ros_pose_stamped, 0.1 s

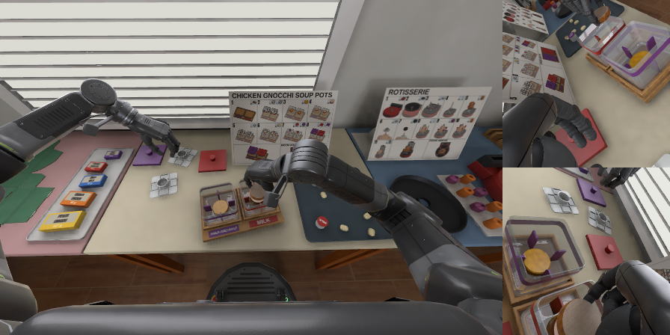R 348 -24 136, 0 -1 -100, 61 79 -1, 31, tips 15 14 125, 15 75 125, 7 45 63, -10 42 56, -22 42 51. L 486 291 162, -1 0 -100, 0 100 0, 26, tips 15 -26 124, 24 -67 125, 7 -67 125, -10 -40 66, -21 -39 60. Base. Head -1 50. Camera 85 1 587, 62 -1 -79, -1 -100 0
right_pose: {position: {x: 0.3483, y: -0.0237, z: 0.1364}, orientation: {x: -0.324, y: -0.946, z: 0.003, w: 0.001}}
right_gripper: {position: 0.0309}
right_thumb: {thumb_x: 0.0149, thumb_y: 0.0142, thumb_z: 0.1245}
right_index: {index_x: 0.0151, index_y: 0.0755, index_z: 0.1255}
right_middle: {middle_x: 0.0066, middle_y: 0.0448, middle_z: 0.0629}
right_ring: {ring_x: -0.0098, ring_y: 0.0421, ring_z: 0.0561}
right_little: {little_x: -0.0218, little_y: 0.0416, little_z: 0.0514}
left_pose: {position: {x: 0.4863, y: 0.2912, z: 0.1617}, orientation: {x: 0.000, y: -1.000, z: 0.002, w: 0.003}}
left_gripper: {position: 0.0258}
left_thumb: {thumb_x: 0.0149, thumb_y: -0.0265, thumb_z: 0.1243}
left_index: {index_x: 0.0236, index_y: -0.0674, index_z: 0.1252}
left_middle: {middle_x: 0.0066, middle_y: -0.0671, middle_z: 0.1252}
left_ring: {ring_x: -0.0098, ring_y: -0.0400, ring_z: 0.0661}
left_little: {little_x: -0.0212, little_y: -0.0388, little_z: 0.0598}
base: {forward: 0.0000, left: 0.0000, turn_left: 0.000}
head: {pan: -0.010, tilt: 0.873}

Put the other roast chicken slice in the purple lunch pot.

right_pose: {position: {x: 0.3448, y: 0.0338, z: 0.1405}, orientation: {x: -0.302, y: -0.953, z: 0.001, w: 0.001}}
right_gripper: {position: 0.0155}
right_thumb: {thumb_x: 0.0153, thumb_y: 0.0262, thumb_z: 0.1233}
right_index: {index_x: 0.0159, index_y: 0.0642, index_z: 0.1238}
right_middle: {middle_x: 0.0066, middle_y: 0.0448, middle_z: 0.0628}
right_ring: {ring_x: -0.0099, ring_y: 0.0423, ring_z: 0.0558}
right_little: {little_x: -0.0211, little_y: 0.0409, little_z: 0.0521}
left_pose: {position: {x: 0.4863, y: 0.2914, z: 0.1615}, orientation: {x: 0.001, y: -1.000, z: 0.002, w: 0.002}}
left_gripper: {position: 0.0261}
left_thumb: {thumb_x: 0.0149, thumb_y: -0.0260, thumb_z: 0.1243}
left_index: {index_x: 0.0237, index_y: -0.0678, index_z: 0.1253}
left_ring: {ring_x: -0.0099, ring_y: -0.0401, ring_z: 0.0658}
left_little: {little_x: -0.0209, little_y: -0.0392, little_z: 0.0595}
base: {forward: -0.0001, left: 0.0000, turn_left: 0.000}
